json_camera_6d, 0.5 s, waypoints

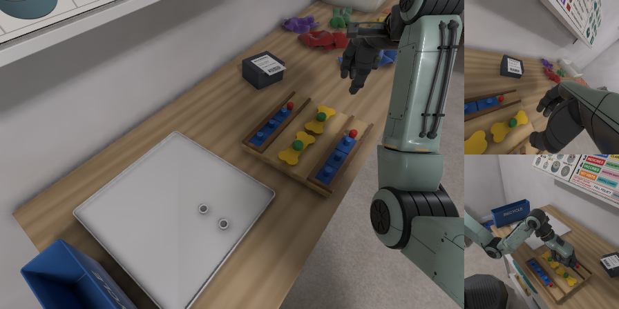R 303 -189 622, 3 62 78, 12 -78 61, 44, tips 20 25 149, 31 88 150, 8 88 150, -13 48 79. Base. Camera 573, -3 -63 -78
{"arm": {"position": [0.303, -0.189, 0.622], "rotation": [-0.993, -0.072, 0.098, 0.117, -0.781, 0.614], "gripper": 0.044, "thumb": [0.020, 0.025, 0.149], "index": [0.031, 0.088, 0.150], "middle": [0.008, 0.088, 0.150], "ring": [-0.013, 0.048, 0.079]}, "base": [0.000, 0.000, 0.000]}

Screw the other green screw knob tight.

{"arm": {"position": [0.312, -0.196, 0.601], "rotation": [-1.000, 0.027, 0.013, -0.013, -0.778, 0.628], "gripper": 0.044, "thumb": [0.020, 0.024, 0.149], "index": [0.031, 0.088, 0.150], "middle": [0.008, 0.088, 0.150], "ring": [-0.013, 0.048, 0.079]}, "base": [0.000, 0.000, 0.000]}
